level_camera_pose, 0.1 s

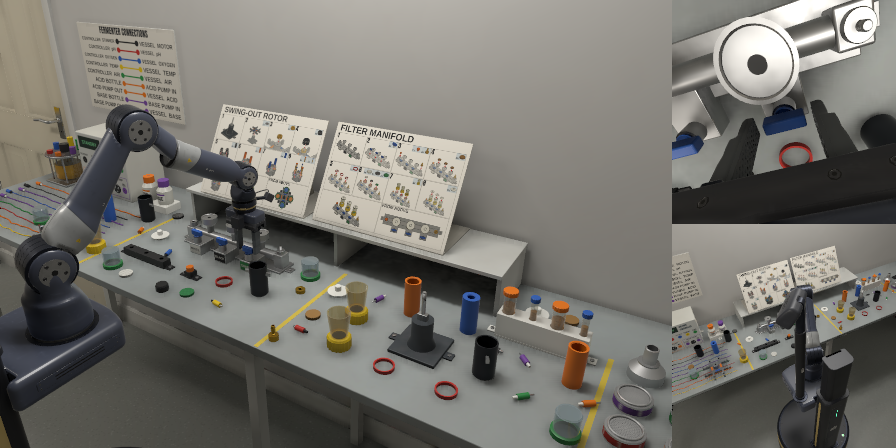R -265 778 1484, 0 100 0, 84 0 -55, 52. Base. Camera 853, 0 43 90, 100 1 0
R434695621500600500584500445052 B500500500

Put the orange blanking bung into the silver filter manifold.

R434693621
